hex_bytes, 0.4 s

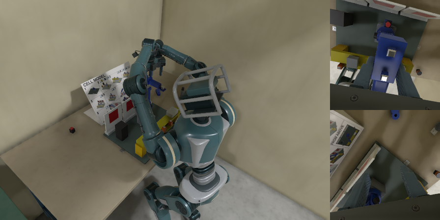R 4 761 1247, 0 100 0, 96 0 28, 55. L -41 665 1027, 0 100 0, 59 0 80, 38. Base. Camera 1029, 6 65 75, 100 -9 0

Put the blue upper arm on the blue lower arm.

8008008008008008008097F88078708057DA7E3B35800800800
